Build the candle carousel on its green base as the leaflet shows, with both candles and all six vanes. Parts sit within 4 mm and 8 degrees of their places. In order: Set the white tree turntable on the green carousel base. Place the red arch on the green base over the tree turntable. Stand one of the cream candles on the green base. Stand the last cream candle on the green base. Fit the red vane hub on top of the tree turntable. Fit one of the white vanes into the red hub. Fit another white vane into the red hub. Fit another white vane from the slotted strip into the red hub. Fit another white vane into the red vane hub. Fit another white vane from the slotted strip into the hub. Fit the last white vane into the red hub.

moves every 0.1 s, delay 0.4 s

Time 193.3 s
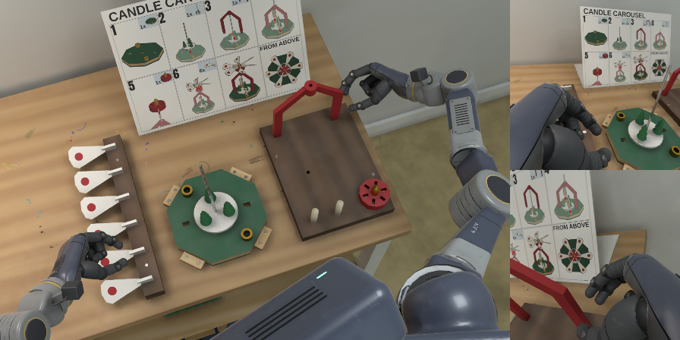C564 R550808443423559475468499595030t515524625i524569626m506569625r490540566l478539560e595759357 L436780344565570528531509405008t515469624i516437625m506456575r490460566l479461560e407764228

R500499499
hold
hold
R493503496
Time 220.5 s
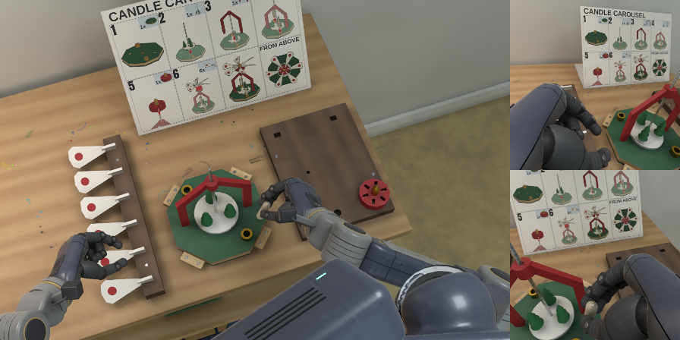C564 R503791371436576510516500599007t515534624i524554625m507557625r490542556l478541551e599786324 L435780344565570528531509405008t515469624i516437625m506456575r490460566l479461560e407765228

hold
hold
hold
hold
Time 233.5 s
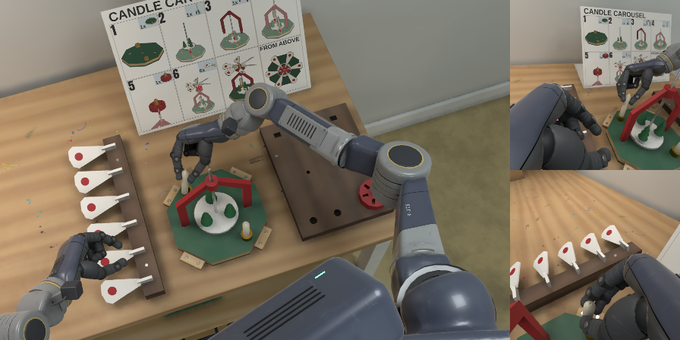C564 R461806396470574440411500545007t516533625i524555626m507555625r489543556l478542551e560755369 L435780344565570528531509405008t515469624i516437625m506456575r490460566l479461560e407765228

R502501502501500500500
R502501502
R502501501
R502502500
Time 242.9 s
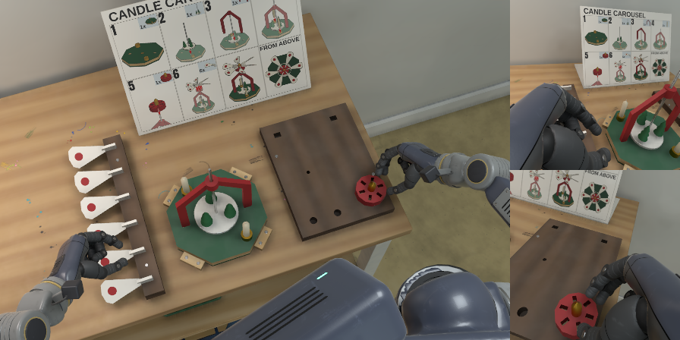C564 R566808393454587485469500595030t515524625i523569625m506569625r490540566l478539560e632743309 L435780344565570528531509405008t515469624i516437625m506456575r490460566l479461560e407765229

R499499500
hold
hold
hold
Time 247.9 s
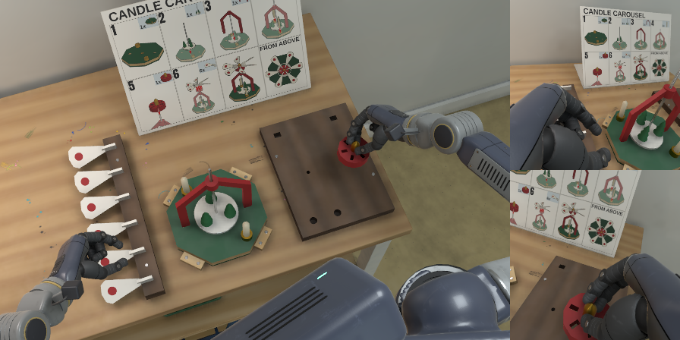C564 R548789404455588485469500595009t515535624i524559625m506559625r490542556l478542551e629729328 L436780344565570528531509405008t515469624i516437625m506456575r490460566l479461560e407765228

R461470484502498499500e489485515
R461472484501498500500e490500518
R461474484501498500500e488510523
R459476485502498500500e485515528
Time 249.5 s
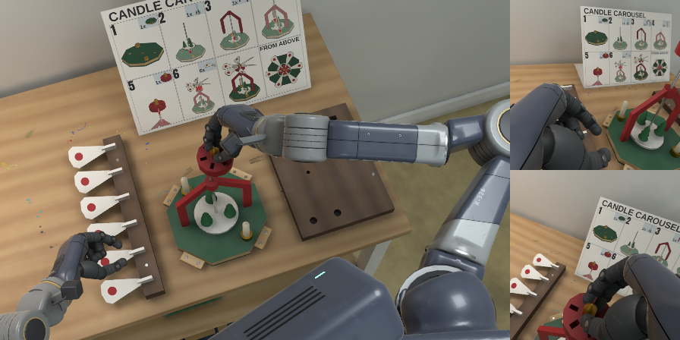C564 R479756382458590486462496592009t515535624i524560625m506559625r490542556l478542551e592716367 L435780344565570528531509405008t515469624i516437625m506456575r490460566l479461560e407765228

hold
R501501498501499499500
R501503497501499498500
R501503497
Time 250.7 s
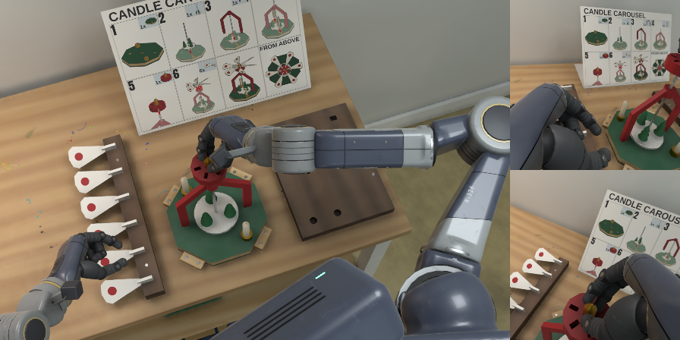C564 R477762381460591487461496592009t515535624i524560625m506559625r490542556l478542551e587718369 L435780344565570528531509405008t515469624i516437625m506456575r490460566l479461560e407765228

R501511499
R501510500t501506498m500496498e500505501
R501506499t500502500i500499500m500499500e500500500
Rt500499500i500501500m500501500
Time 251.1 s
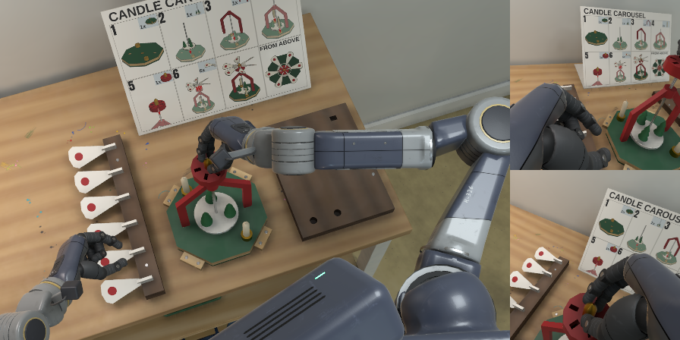C564 R477764381460591487461496592009t515535624i524560625m506559625r490542556l478542551e587718369 L435780344565570528531509405008t515469624i516437625m506456575r490460566l479461560e407765228

Rt500498500i500502500m500503500
Rt500497500i500503500m500504500
Rt500496500i500504500m500505500
Rt500492500i500507500m500508500r500500503l501498502
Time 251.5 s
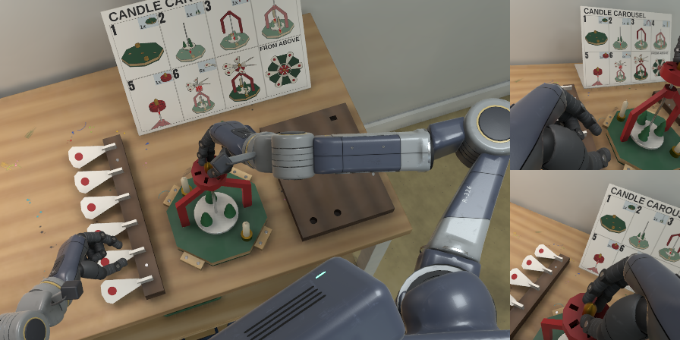C564 R477767381460591487461496592010t515534624i524560626m506558625r490542556l478542551e587720369 L435780344565570528531509405008t515469624i516437625m506456575r490460566l479461560e407765228

Ri500506500r500499504l500499503
Rr500498507l501498506
Rr500500504l500499503
Rt500499500r500500504l501498503
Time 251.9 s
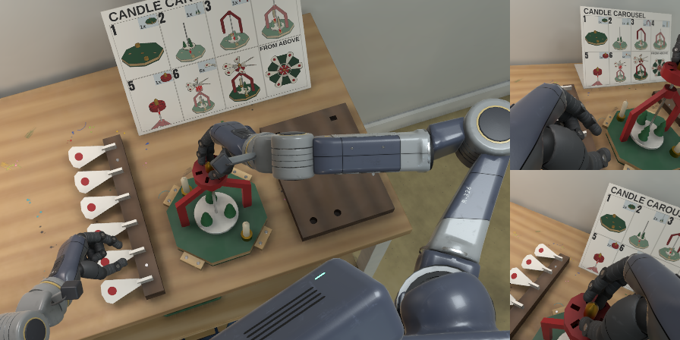C564 R477767381460591487461496592018t515531624i524564625m506564625r490542556l478542551e587720369 L435780344565570528531509405008t515469624i516437625m506456575r490460566l479461560e407765228

Rr500500502l501499503
Rr500500502
Rr500500502
hold
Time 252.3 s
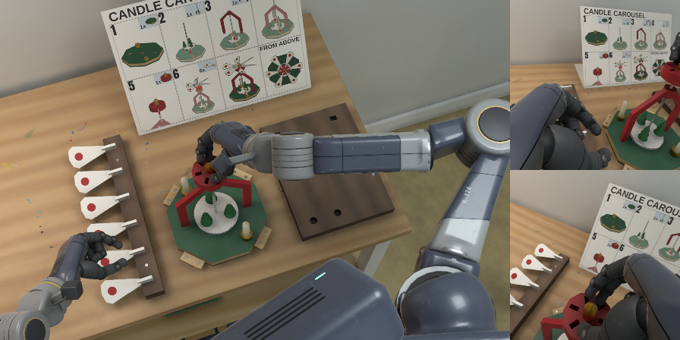C564 R477767381460591487461496592029t515525624i524569625m506569625r490541562l478540556e587720369 L435780344565570528531509405008t515469624i516437625m506456575r490460566l479461560e407765228

R501498499r500499501 L501501499
R501489499 L503507499499500502500
R505480499500500501500 L505516500497500503500
R519477499500500504500 L507525500495500505500
R534480498500501507500e542501479 L509532500494500506500e497500506
R546486497499502509500e554509469 L511536501494499507500e498503508
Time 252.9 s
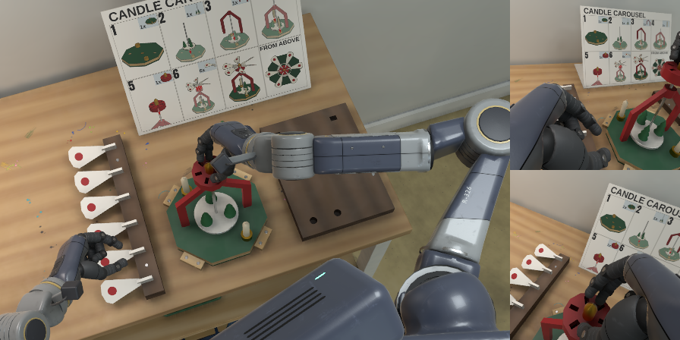C564 R477767381460591487461496592029t515525624i524569625m506569625r490541566l479539559e587720369 L435781344565571528531509405008t515469624i516437625m506456575r490460566l479461560e407765228

R552492496499502510500e560518458 L510539501494499507500
R554495496499502511500e558524448 L508540500495500506500e500507508
R552496496499501511500e552526441 L505538500497500504500e496500507
R549497497499501510500e542526438 L503532499e496498505
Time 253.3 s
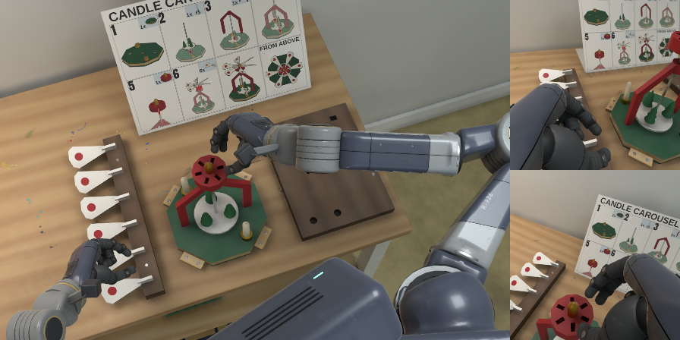C564 R487758381453588487462493592029t515525624i524569625m506569625r490540566l479539559e597718364 L438793344560577522531504405008t515469624i516437625m506456575r490460566l479461560e406766230

R544500497500502509500e530526441 L501525499499500501500e496498504
R530507497500501506500 L500514499e497498503
R516514498499500503500 L500504499500500501500e498499501
R506511500
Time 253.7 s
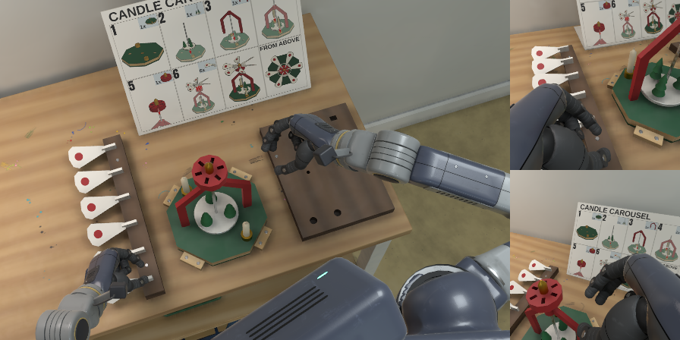C564 R506755379441580488466489593029t515525624i524569625m506569625r490540566l479539559e622728342 L441809345554582518531500405008t515469624i516437625m506456575r490460566l479461560e406767233

R502504500500500500500
hold
hold
hold
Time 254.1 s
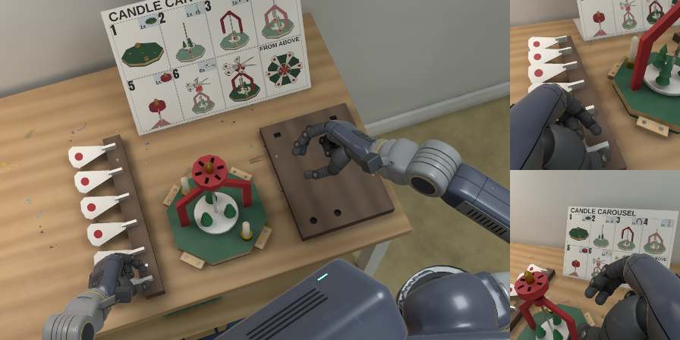C564 R520759379433573488469486594029t515525624i524569625m506569625r490540566l479539559e630738322 L441816344553583517531500405008t515469624i516437625m506456575r490460566l479461560e404767234

L500500499
L500503499
L500509499
L500512499
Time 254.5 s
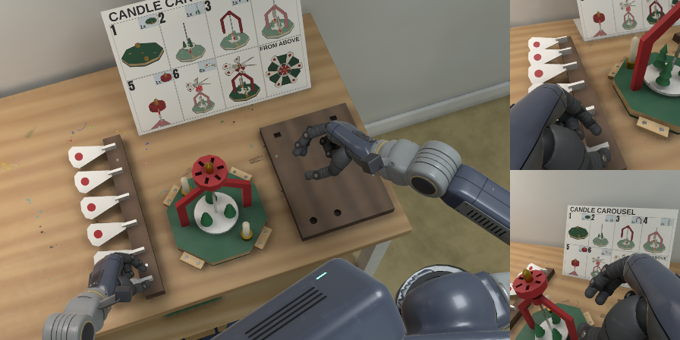C564 R520759379433574489469486594029t515525624i524569625m506569625r490540566l479539559e630739321 L441815345553583517531500405008t515469624i516437625m506456575r490460566l479461560e404767234

L501512499
L501508500
hold
L500501499
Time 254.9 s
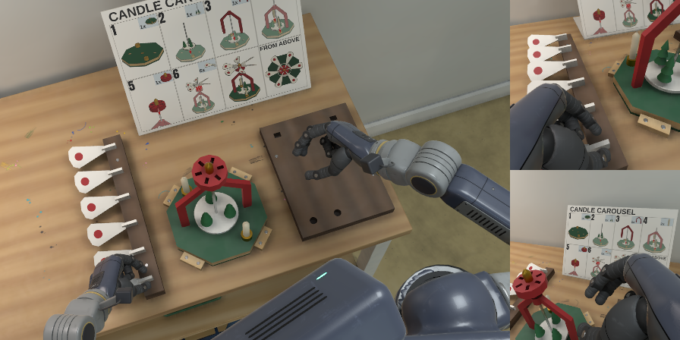C564 R520759379433574489469486594029t515525624i524569625m506569625r490540566l479539559e630739321 L441818345553583517531500405008t515469624i516437625m506456575r490460566l479461560e405767234

hold
Lt500495500i500504500
hold
Lt500494500i501505500
Lt499495500i500505500
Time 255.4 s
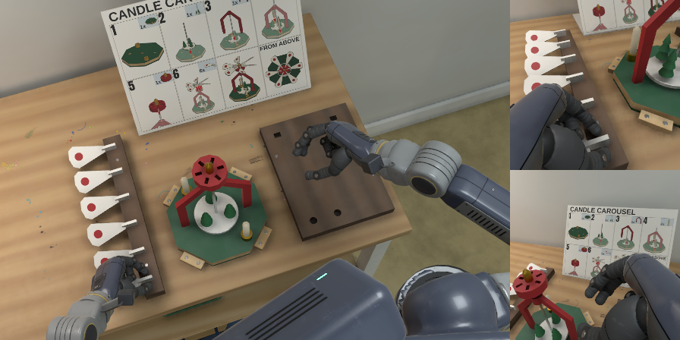C564 R520759379433574489469486594029t515525624i524569625m506569625r490540566l479539559e630739321 L441821345553583518531500405008t515469624i516437625m506456575r490460566l479461560e405768235

Lt499495500i500505500
Lt499495500i500505500
Lt499494500i500501500
Lt500495498i501505498m500500499
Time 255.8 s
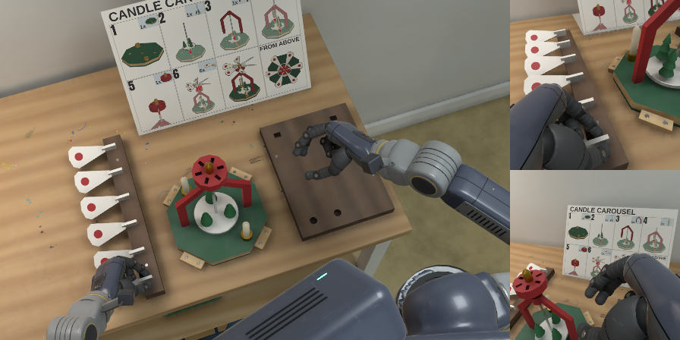C564 R520759379433574489469486594029t515525624i524569625m506569625r490540566l479539559e630739322 L441821345553583517531500405001t516465625i516442625m506456574r490460566l479461560e405768235

Lt500491496i502509496m500500497r500500497l500500497
Lt500491496l501500497
Lt499490496i501510497m500500497r500500497
Lm500500497r500500497l501499498
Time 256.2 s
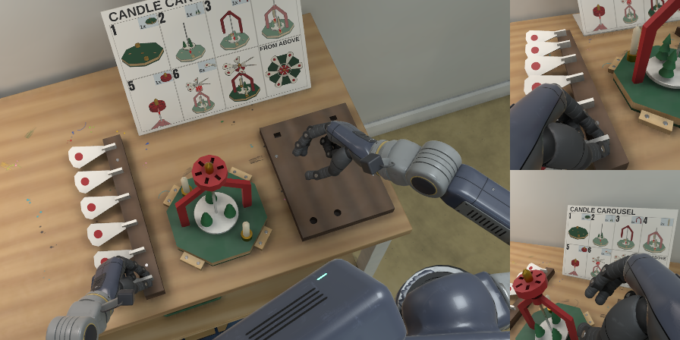C564 R520759379433574489469486594029t515525624i524569625m506569625r490540566l479539559e630739322 L441821345553583518531500405000t516462626i516444626m506456574r490460566l479461560e405768235

Lm500500497l501500498
Lt499491497i501508497m500500497r500500497l500500498
Lt500490497i502509497m500500497r500500497l500500498
L500494499m500500497l500500498
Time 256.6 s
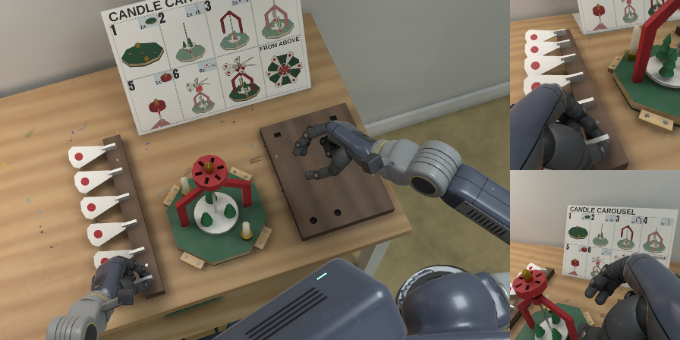C564 R520759379433574489469486594029t515525624i524569625m506569625r490540566l479539559e630739322 L441821345553583517531500405000t516461624i516445626m506456571r490460563l479461557e405768235

L500482499m500500497r500499497l500499498
L500468501499500500500t500493498i501507498m500500497r500499498
L500458504498500500500t500494498i500505498m500500499r499498500l500499500
L500454509497500501500m500500502l500500501
L500453514495500502500i500506498r500500502l500500502e475481531
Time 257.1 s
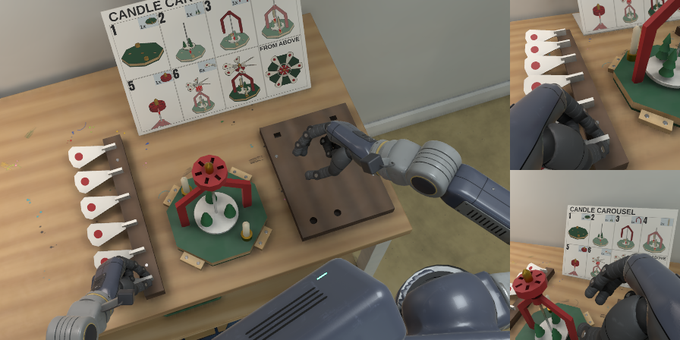C564 R520759379433574489469486594029t515525624i524569625m506569625r490540566l479539559e630739321 L441820345553583517531500405000t516461625i517445626m506456567r490460559l479460553e405768235

L499452517493500502500t501493498i501507498r500500501e471473540
L499452518493501501500t501492498i502508498l501500500e473468543
L499453518493501501500t501491498i502509497m500500499r500499499e477464543
L500452518493500502500t501490497i501510497m500500498r500499498l500499498
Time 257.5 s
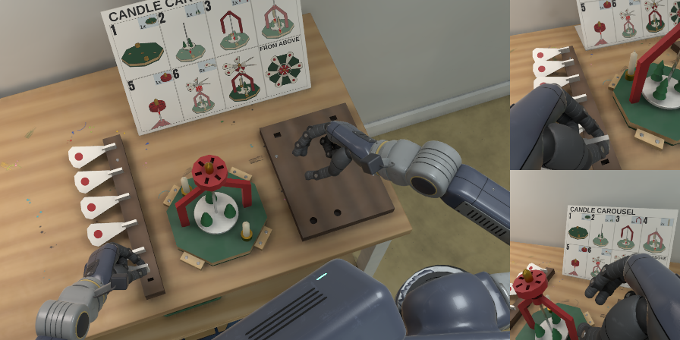C564 R520759379433574489469486594029t515525624i524569625m506569625r490540566l479539559e630739321 L441804347552584515531498405000t516461625i516445626m506456565r490458558l478459553e401764238

L504453520492500502500r500499498
L509455523491501502500m500499498r500499498l500499498
L517461526491501502500i502510496m500499498e499457555
L525468528490501503500t501492497i501509497
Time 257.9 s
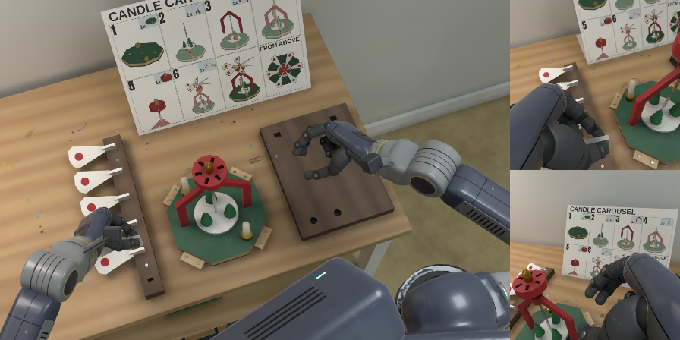C564 R520759379433574489469486594029t515525624i524569625m506569625r490540566l479539559e630739321 L440783354550586505531488406000t516461625i517445626m506456566r490458559l479459554e389750256

L533477529490501503500t501494498i501506498m500500501l500501501
L539486529490501503500i501505498m500501503r500501502l501501502
L541495526491500502500r500501503e527479554
L539502523493500502500m500501503l501501502
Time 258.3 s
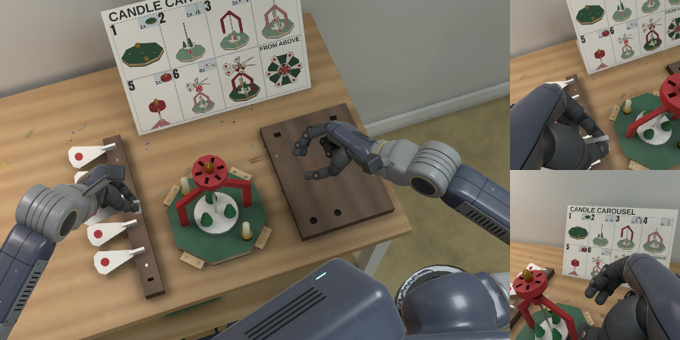C564 R520759379433574489469486594029t515525624i524569625m506569625r490540566l479539559e630739321 L442766363547588495531478407000t516461625i516445626m506455564r490457557l478458552e386733278

L530509517495500502500
L519514509
L508513503500500500500
L502507500
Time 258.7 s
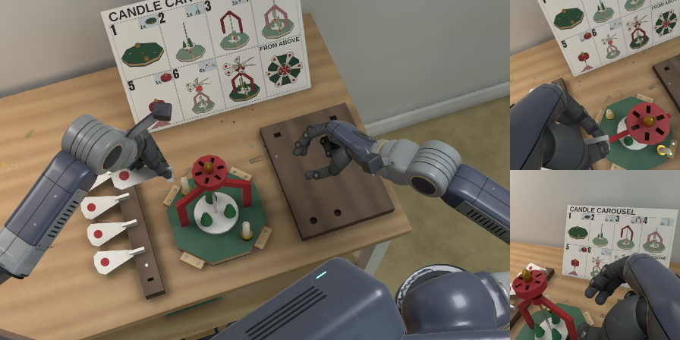C564 R520759379433574489469486594029t515525624i524569625m506569625r490540566l479539559e630739321 L457757375543588481531465411000t516462625i516445626m506456565r490458558l479459553e395720304

hold
hold
hold
L500501498501496504500
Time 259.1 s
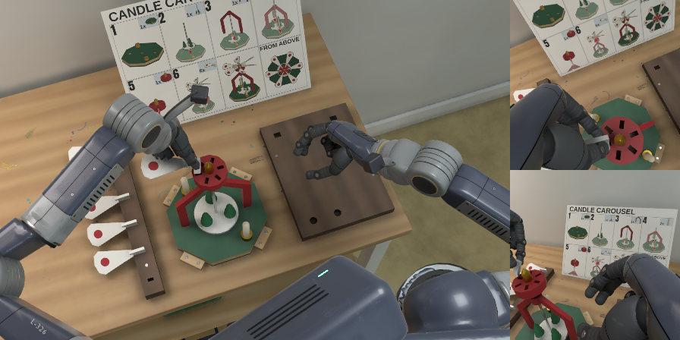C564 R521759379433574489469486594029t515525624i524569625m506569625r490540566l479539559e630739321 L469762382542587475532460414000t516461625i516444626m506456568r490458560l479460554e402720314

L501503497502493508500
L501502498502495506500
L501502499
hold
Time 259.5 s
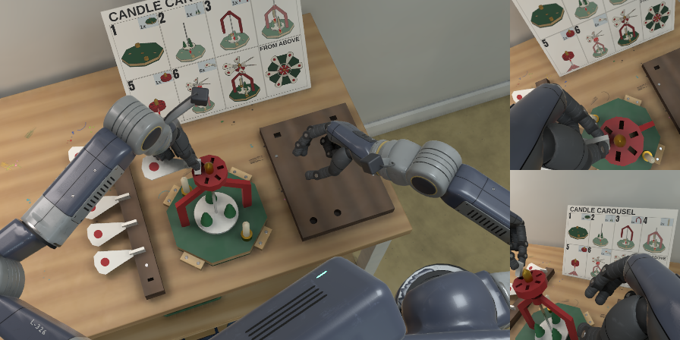C564 R520759379433574489469486594029t515525624i524569625m506569625r490540566l479539559e630739321 L469763382542587475532461414000t516461625i516444626m506456568r490458560l479460554e402721314

L500501500
hold
L501500500501500500500
L500500497508501498500e491503490
